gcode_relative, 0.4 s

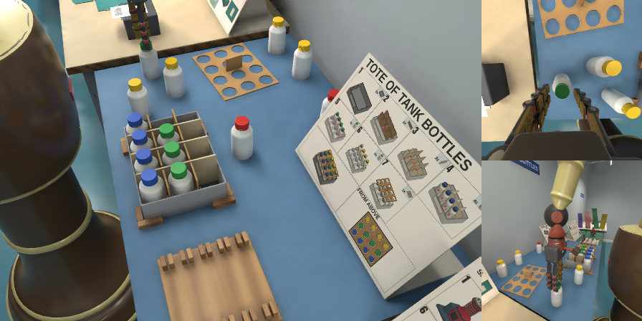R 411 229 134, 0 0 -100, 0 -100 0, 53. Base. Camera 322 -855 777, 22 63 -75, 94 -34 0

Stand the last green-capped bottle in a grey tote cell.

G91 G1 X0.4 Y-0.1 Z-9.4 A0.0 B0.0 C0.0 S24.5
